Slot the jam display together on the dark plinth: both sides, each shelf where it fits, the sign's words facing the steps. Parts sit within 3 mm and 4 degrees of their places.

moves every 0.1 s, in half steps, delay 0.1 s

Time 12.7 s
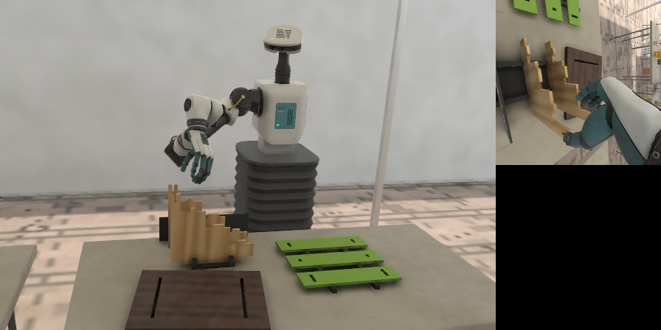C517 R462618615454588490572530438060t515509625i521584626m504585625r488585622l473583611e443617690

R506556513
R506570513
R506574511500498500500
R507572507
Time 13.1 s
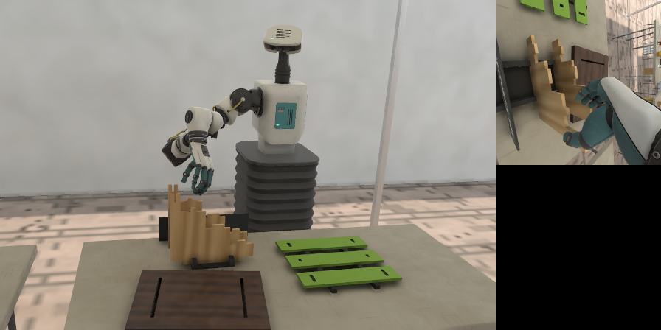C517 R463631617454588490572530438060t515509625i521584626m504585625r488585622l473583611e440621699

R506566503
R504556501
R502544500
R502528500
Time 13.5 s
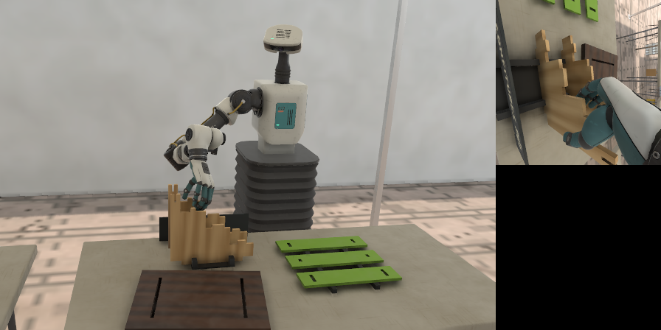C517 R463645618454588490573530438060t515509625i521584626m504585625r488585622l473583611e442627703

R502514500
hold
hold
R502498502
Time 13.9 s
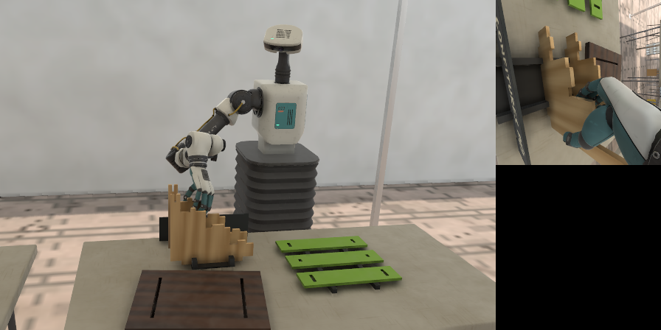C517 R463648618454588490573530438060t515509625i521584626m504585625r488585622l473583611e443628704

hold
hold
Rt500516500i500486500r500486500
Rt499525500i502492502r497490502
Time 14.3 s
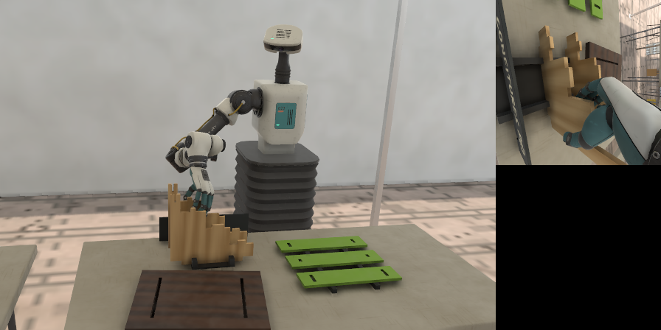C517 R463648618454588490573530438060t515509625i521584626m504585625r488585622l473583611e443628705

Rt502536494i501488499r499482497
Rt504534491i500490499r500483495
R502496500t505529490i500488499r501483495
Rt505530485i500482496r502484493
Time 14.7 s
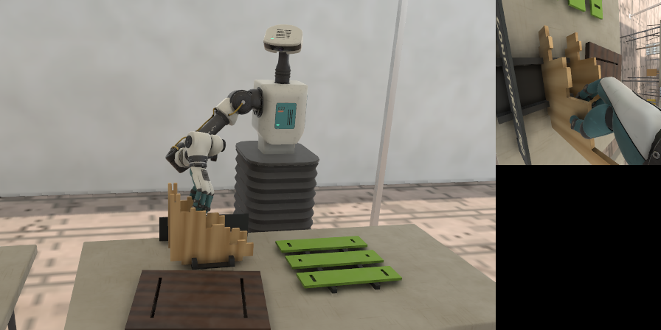C517 R463648618454588490573530438020t518544621i522574626m504585625r487563619l473583611e443628704

Rt504532481r502485492
Rt502532479i500481495r502486491
R504498503t499532477r502487490
Rt497532475r502487490
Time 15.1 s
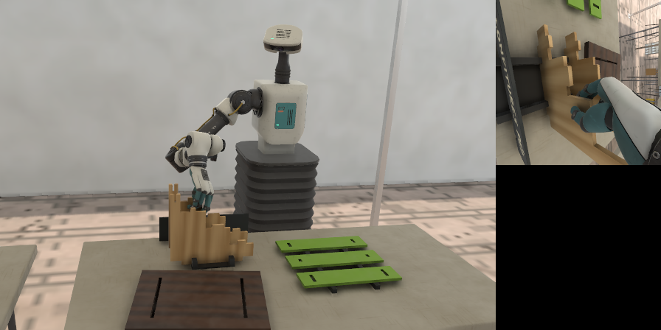C517 R463647618455588489573530438012t522554619i522577627m504585625r488549612l472583611e442627704

Rt495533473
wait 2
R504490503t497511492l501501500
R504480503t496511492
R504460501t494512491
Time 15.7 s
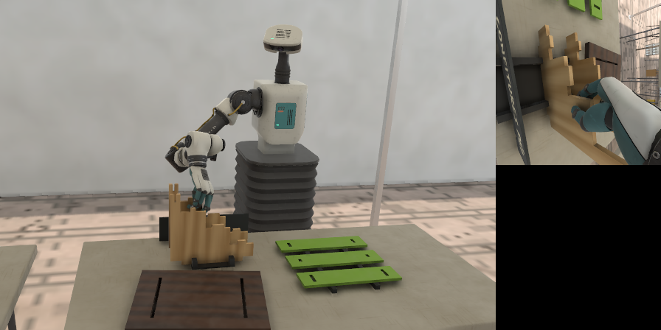C517 R463646618455589489573530439014t522551619i522575626m504585625r488547611l472583611e442627704

R502442500t491516489i500483496r502491493
R494426497500498502500t490517489r501493495
R485418491499496504500
R467418481501490506500
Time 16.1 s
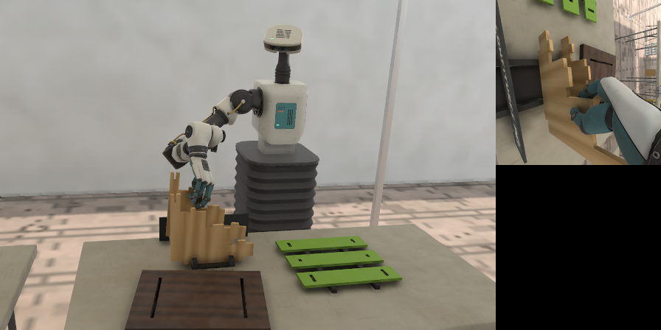C517 R462635617454588489573531439014t522551619i522574626m504585625r489546610l472583611e439620699

R450428474502484509500
R432434464504476511500
R420440460504470511500
R414448459504466511500
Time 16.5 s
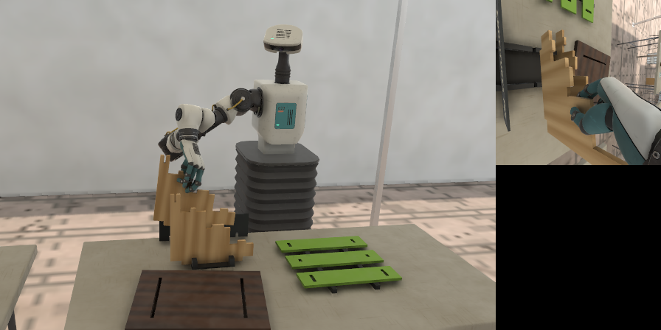C517 R450621611450585484579537450014t522551618i521574626m504585625r489546610l473584611e438611691

R412456462502464509500
R407464464499458504500
R405472465496454501500
R418484472494456499500
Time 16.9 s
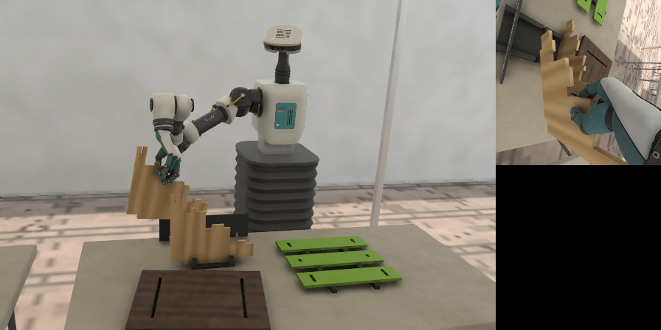C517 R431614602453584472588540474014t522551618i521574626m504585625r489546610l473584611e439603684

R437492478494464499500
R462496486494474499500
R479498494496484499500
hold
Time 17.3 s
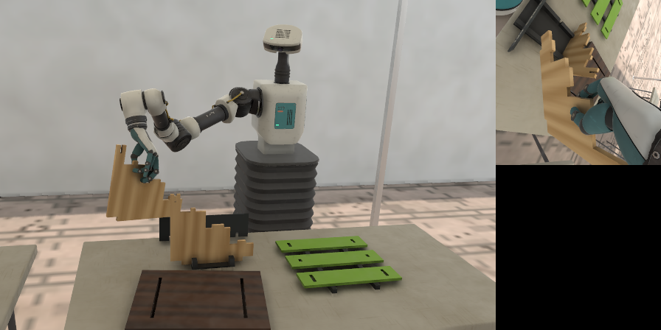C517 R419613597463583459592538493014t522551618i521574626m504585625r489546610l473584611e441598680

hold
R503494505
hold
hold
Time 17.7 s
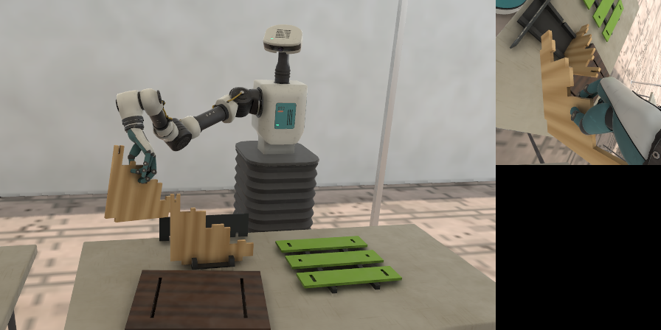C517 R419613596463583458592538494014t522551618i521574626m504585625r489546610l473584611e441598680

hold
hold
R501494506
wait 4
B499498502
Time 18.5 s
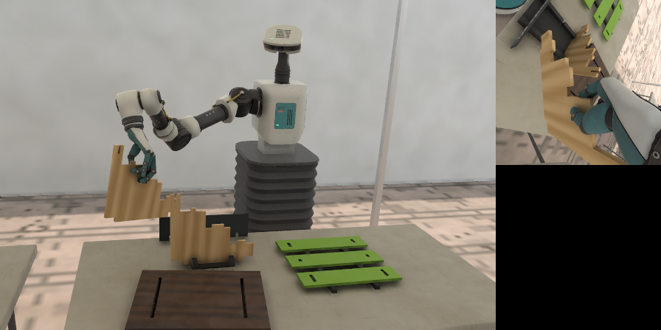C517 R418613597463583458592538494014t522551618i521574626m504585625r489546610l473584611e440598680

B498495505
R501496504 B497490509
B496486513
B495482517
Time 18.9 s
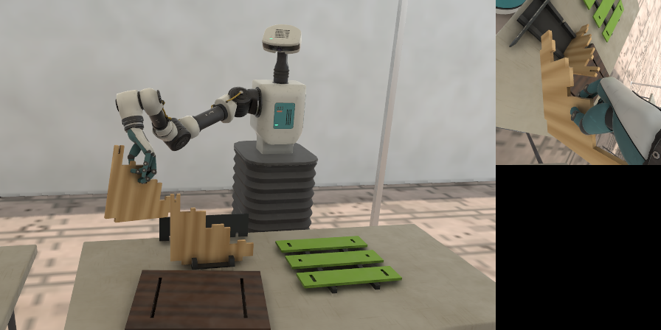C517 R418613593464583457592538497014t522551618i521574626m504585625r489546610l473584611e438598678

B494479521
B493475524
B492472527
B492468530
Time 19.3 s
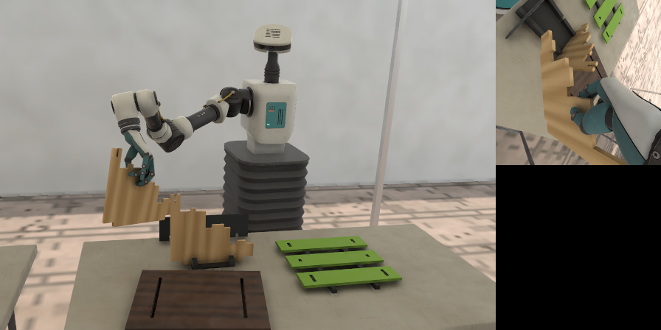C517 R419613585468583454592538504014t522551618i521574626m504585625r489546610l473584611e433598671

B491466532
B490463535
B490461537
B490459539
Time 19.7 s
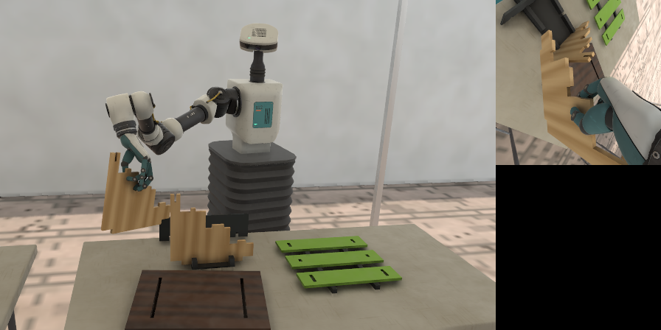C517 R420613575472583452592538512014t522551618i521574626m504585625r489546610l473584611e425598660

B489457541
B488457541
B488455543
B488455543
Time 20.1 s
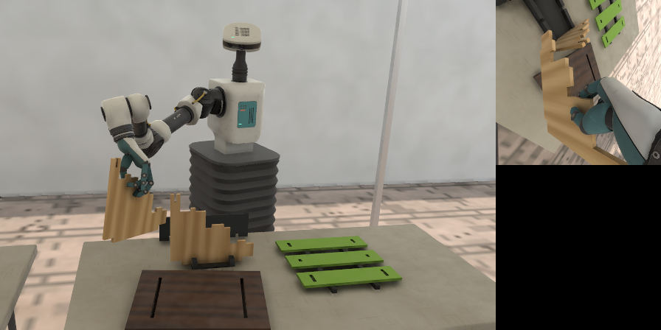C517 R424613559479583448589538525014t522551618i521574626m504585625r489546610l473584611e418598647

B488454543
B489456542
B489456543
B489457541
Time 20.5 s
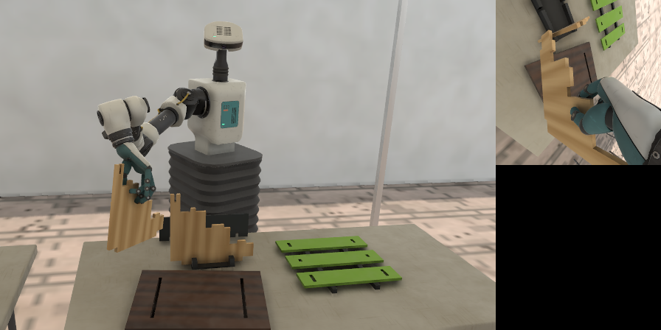C517 R429613545486583446585538536014t522551618i521574626m504585625r489546610l473584611e412598632

B489458540
B489460538
B490461537
B490464534
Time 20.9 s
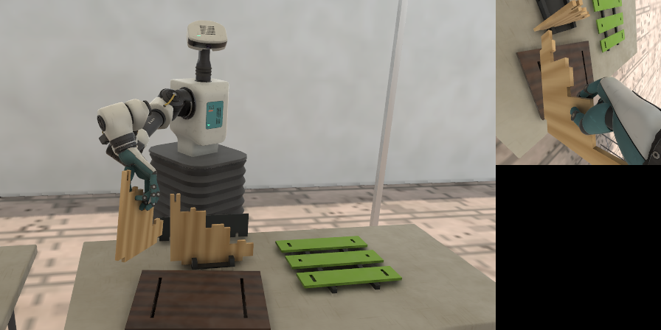C517 R434613536491583445581538545014t522551618i521575626m504585625r489546610l473584611e408598617

B491468531
B492470529
B493473526
B494476522
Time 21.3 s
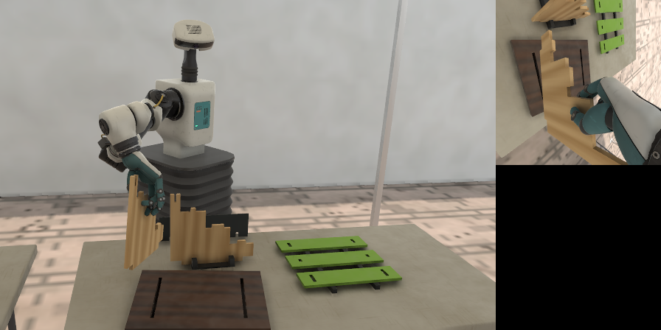C517 R440613527496583444577538551014t522551618i521574626m504585625r489546610l473584611e407598607

B494480519
B495484515
B497489511
B498493507
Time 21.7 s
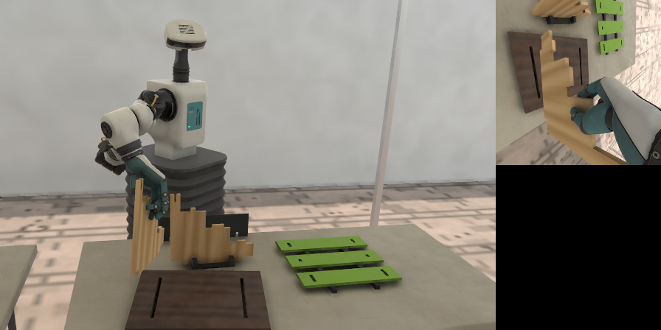C517 R443613522499583444574538555014t522551618i521574626m504585625r489546610l473584611e406598600

B499497504
hold
hold
hold
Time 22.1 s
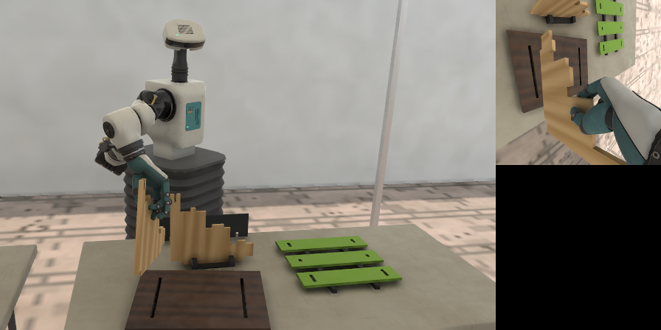C517 R444613523499583444574538556014t522551618i521574626m504585625r489546610l473584611e406598600

hold
R494500497500500498500
R492506490501500496500
R491518482503500494500
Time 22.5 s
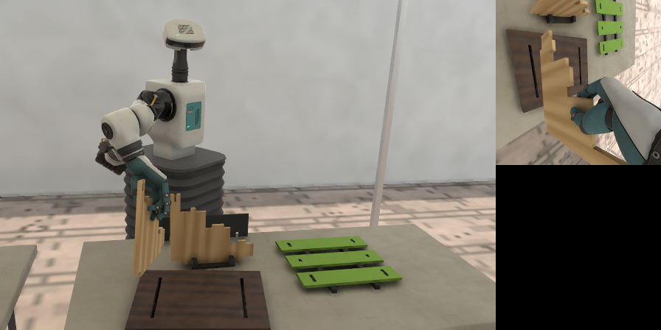C517 R443614521500583444574537556014t522551618i521574626m504585625r489546610l473584611e406598600

R490532476505500495500
R498548479509496496500
R506560491513490496500
R517564507516486499500
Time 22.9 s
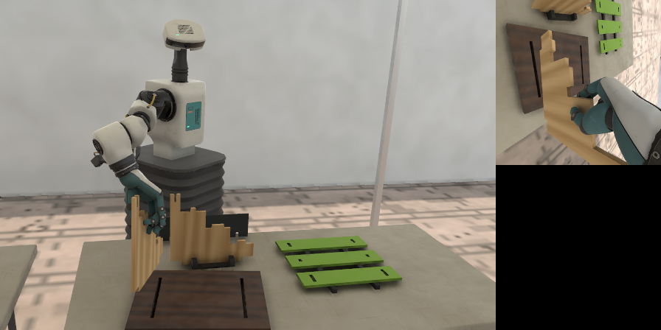C517 R442625516505587450574531560014t522551618i521574626m504585625r489546610l473584611e414595598

R521560518518484503500
R522550525516486503500
R518538524512490502500
R507530518506494503500
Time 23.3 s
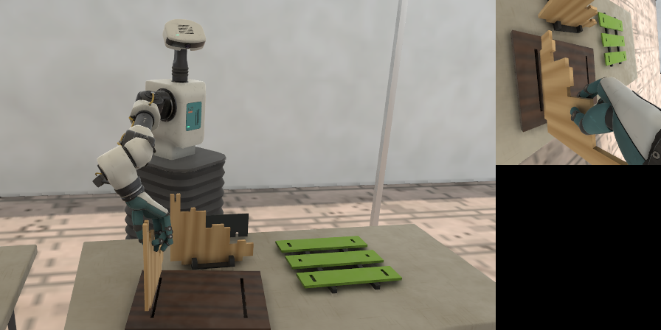C517 R447637519508592461567524570014t522551619i521574626m504585625r489546610l473584611e425590598

R502522513
R498514510
R498506510
hold
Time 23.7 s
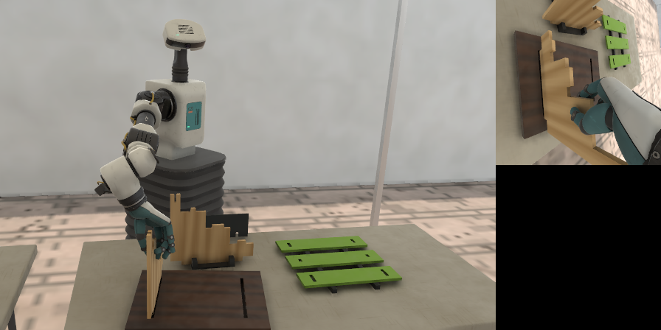C517 R447641520507592462566525571014t522551619i521574626m504585625r489546610l473584611e426589598

R500494510
hold
hold
hold
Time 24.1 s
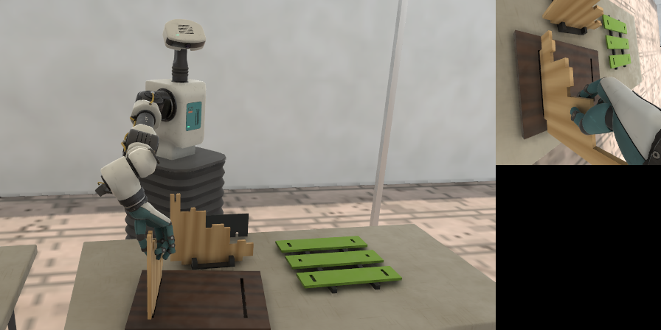C517 R447641520507592461566525571014t522551619i521574626m504585625r489546610l473584611e426590598

hold
R500498510
R500500512502500498500
R499500514
R501498515
hold
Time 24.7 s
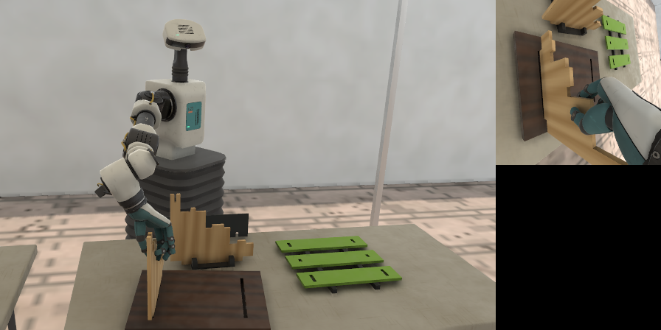C517 R447642521508592462566524571014t522551619i521574626m504585625r489546610l473584611e425592598

hold
hold
hold
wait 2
R496494509 B499499502
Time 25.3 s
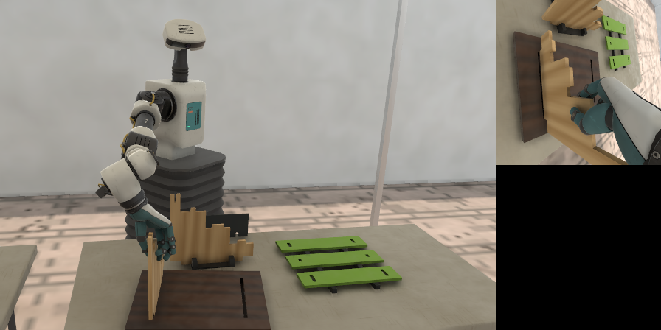C517 R447642521508592462566524571014t522551619i521574626m504585625r489546610l473584611e425592598

R494494509500502500500 B497497504
R490496510500504500500 B495495508
R486496511500506500500 B494493510
R484496511500506500500 B493492513
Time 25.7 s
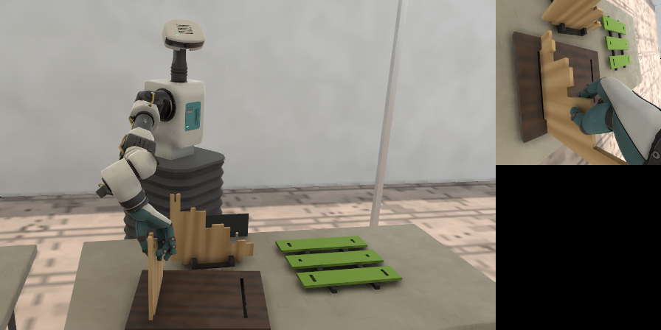C517 R447642521507592462566524571014t522551619i521574626m504585625r489546610l473584611e421596598

R484494509500506500500 B491491515
R484494509500506500500 B490490517
R482494511500506500500 B490489517
R480494510500508500500 B490488517
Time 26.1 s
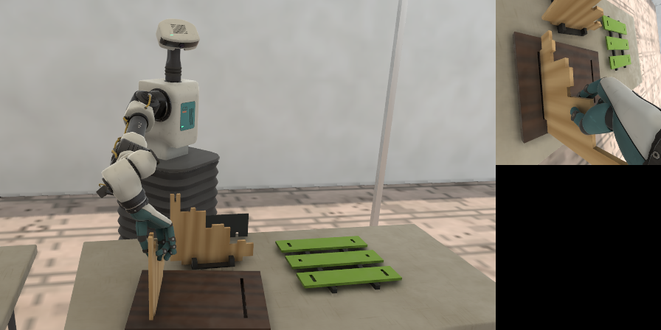C517 R447642521507592462566524571014t522551619i521574626m504585625r489546610l473584611e416600597

R482494509500508500500 B490489517
R484496509500506498500 B490490516
R484494509500506500500 B491491515
R486494509500504500500 B493492513
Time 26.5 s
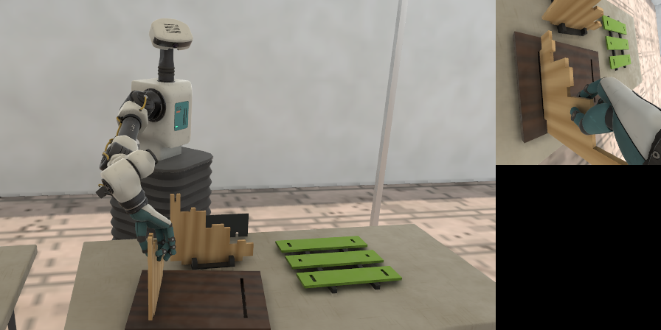C517 R448642521507592462566524571014t522551619i521574626m504585625r489546610l473584611e409602595

R488494508500504500500 B494493510
R493496507 B496495507
B497497504
hold
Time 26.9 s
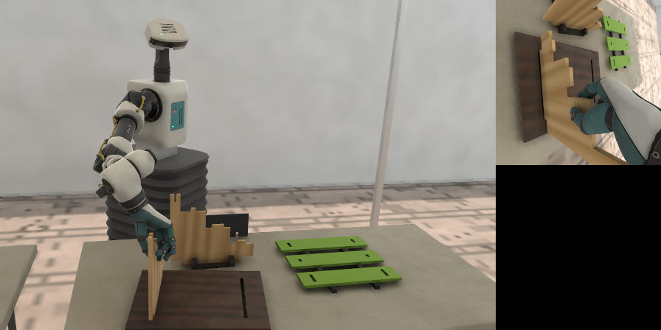C517 R448643521508592463565524572014t522551619i521574626m504585625r489546610l473584611e406603594

hold
hold
hold
hold
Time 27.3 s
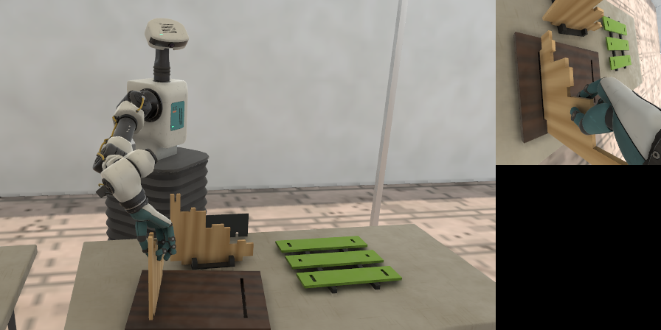C517 R448643521507592463565524572014t522551619i521574626m504585625r489546610l473584611e406603594

hold
R495494503
hold
hold
hold
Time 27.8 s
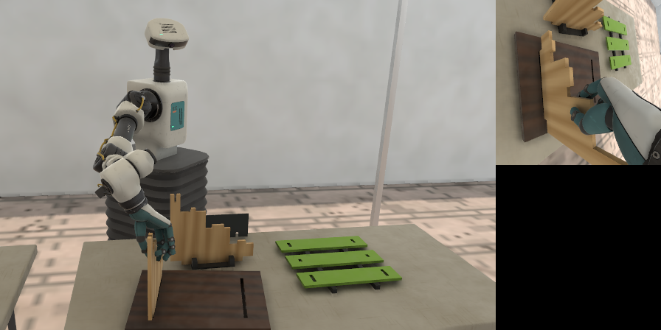C517 R447642521507592463565524572014t522551619i521574626m504585625r489546610l473584611e406602594

R499496506
R498498508
R499502506
R499504504
R500504502
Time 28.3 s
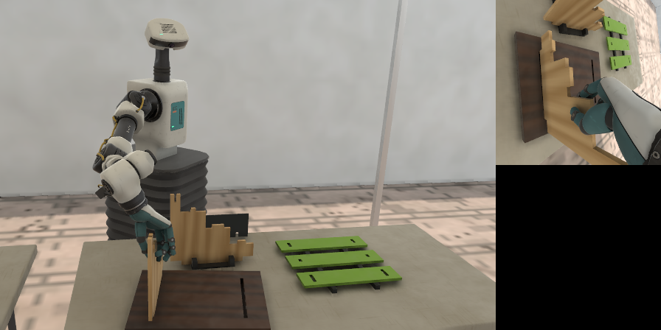C517 R447644521507592463565524572014t522551619i521574626m504585625r489546610l473584611e406603594

R500504502498500500500
R498506502
R498508500498500498500
R498508500498500498500
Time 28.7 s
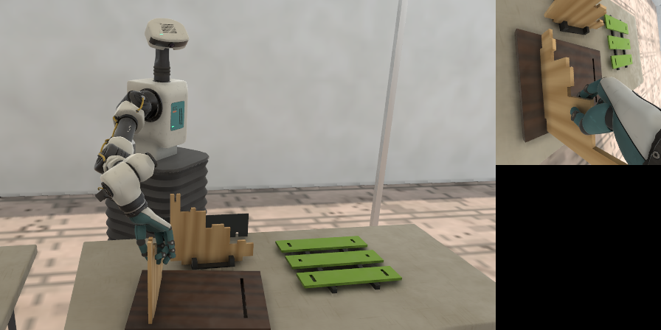C517 R447645520508592462566524572014t522551619i521574626m504585625r489546610l473584611e407603594

R499508504496500499500
R498508508494500501500
R496510509
R496512509496500499500
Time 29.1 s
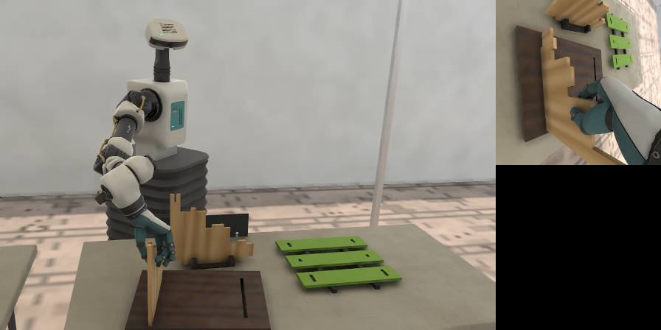C517 R447646520508591460565526571014t522550619i521574626m504585625r489546610l473584611e404605594

R498512510
R500510510
R500510508
Rt495515491
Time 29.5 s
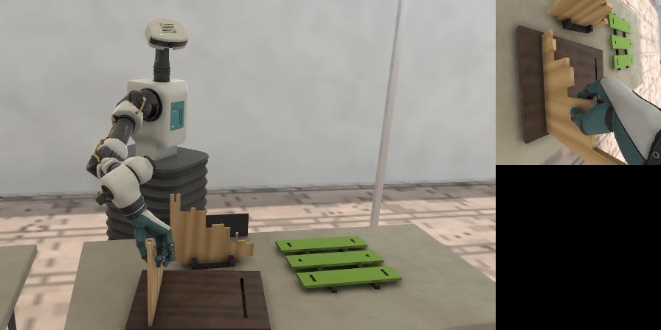C517 R447647522509590458566526571014t522550619i521574626m504585625r489545609l473584611e400606595

R499508506t494514491
Rt492514491
Rt490514491i501485497
Rt489515491i501486497r500495497
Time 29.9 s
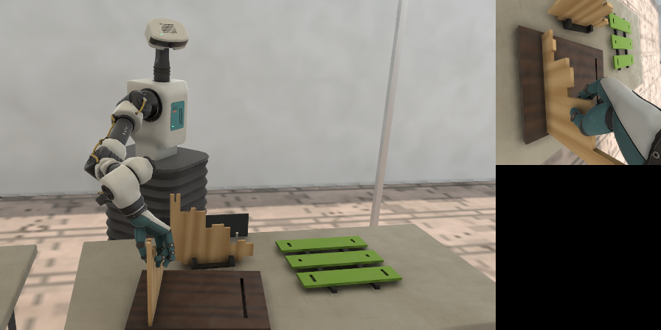C517 R447648522509590458566526571015t522549618i521572626m504585625r489544609l473584611e399606595

R501508504500500502500t492512493i500489498r500496497
Rt496505498i500496499r500499499
Rt500499500i500501500m500501500r500501500l500501500
Rt500498501i500504500m500503500r500503501l500503499
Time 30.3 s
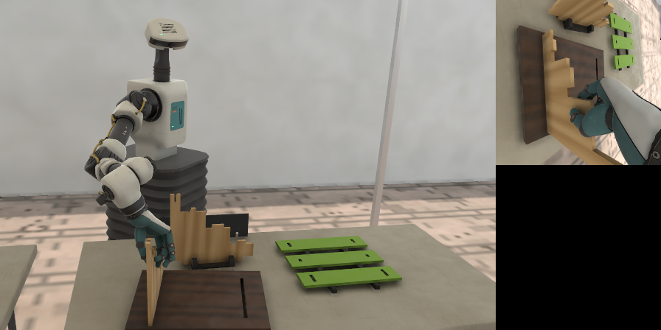C517 R447648522509590458565527571017t522547619i521574626m504585625r490545609l473584611e399606595

Rt500496501i501505500m500506500r500505502l500505499
Rt496470505i501513500m500513500r499528510l499514495
Rt494463505i501514499m500508500r499526510l499512496
Rt494471504i500506500m500501500r498525506l500507497
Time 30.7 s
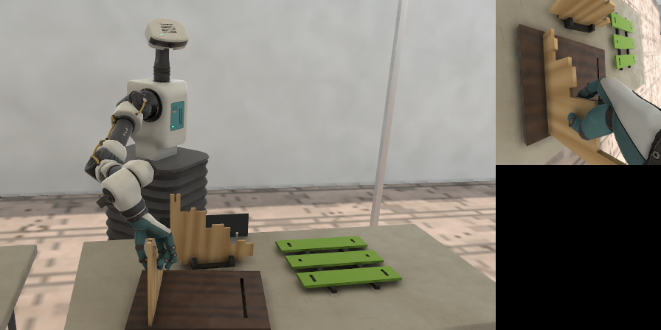C517 R447649522508590458565527571059t518518624i522588625m504596626r489570619l472596607e399607595

Rm500494500r499516503l500499500
R497494504t498496500i499497500m500491500r499511502l500496502
R497488504t499498500m500492500r499507502l500494503
R499480504i500499500l500492502
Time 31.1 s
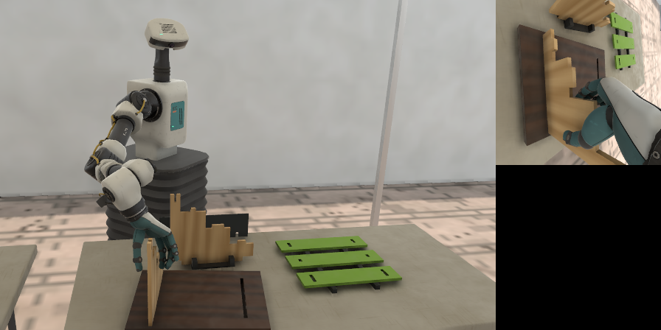C517 R447649522508590458565527571061t516510625i521585625m504587626r488583621l472593608e399606595

R499466504l500496501
R499452504
R503440507500502500500l500502499
R510432510500504500500l499503499
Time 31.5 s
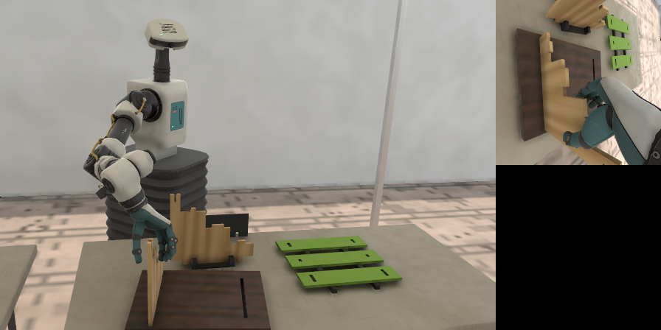C517 R447640522508590458566527571060t515509625i521585626m504585626r487584622l473585610e399604594

R526432515498512500500l500502499
R541438520498520500500l499503499
R555444529498530500500l499502499
R561448534500538500500l499503499
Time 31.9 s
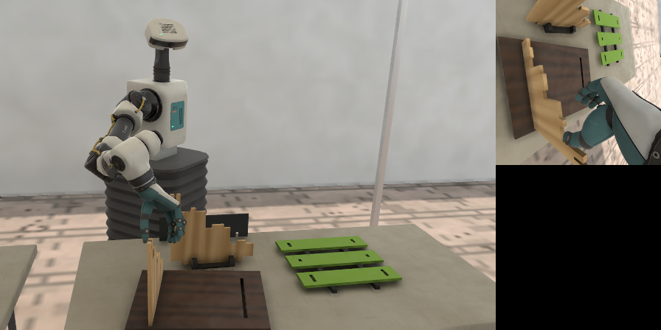C517 R455628525502590456575527561060t515509625i521585626m504585626r487584622l473583611e401603594

R553454533500540500500l499504499
R538458526500536500500
R521466518498524500500
R509478514500516500500
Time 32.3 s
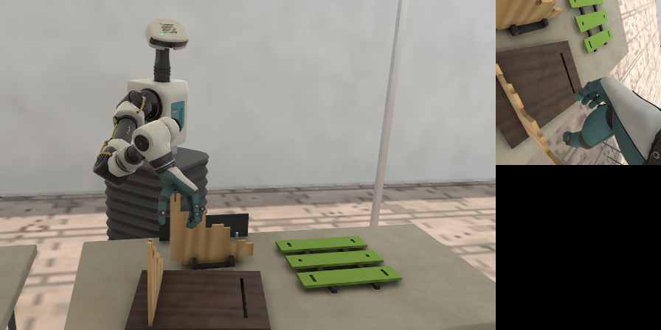C517 R463620531491590457587528540060t515509625i521585626m504585626r487584622l473585610e406606595

R502486509
Rl500503499
hold
hold
B499501499
